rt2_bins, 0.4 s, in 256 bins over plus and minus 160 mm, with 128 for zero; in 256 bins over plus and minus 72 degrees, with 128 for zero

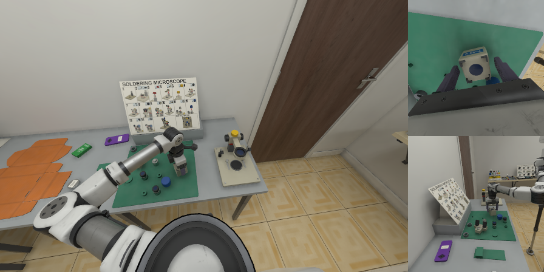R 648 63 57, 0 0 -100, -94 -35 -1, 80. Base. Camera 250 -11 678, 69 -9 -72, -13 -99 0

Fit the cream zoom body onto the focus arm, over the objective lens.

0 128 128 128 128 128 128 163 128 128 128
